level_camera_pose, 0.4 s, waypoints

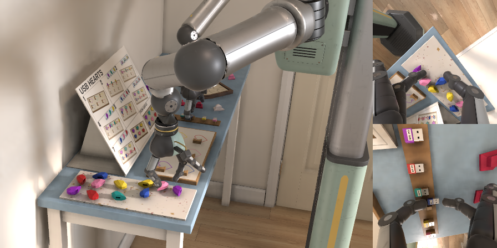R 59 858 1821, 3 99 11, 23 -11 97, 27, tips 0 -24 129, 23 99 132, 0 21 131, -23 102 130. L -12 776 1235, 4 100 2, -84 5 -54, 34, tips 0 27 145, 23 -101 131, 0 -25 147, -23 -100 132. Base. Camera 1669, 2 44 90, 100 -5 0
R515714705503599511523489597027t500500500i500500500m500500500r500500500 L497694559504600502416505446034t500500500i500500500m500500500r500500500 B500500500

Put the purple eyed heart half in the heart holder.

R515716705502599511523489597027i500503497m500499500 Lt500499500i500497498m500501500r500497497
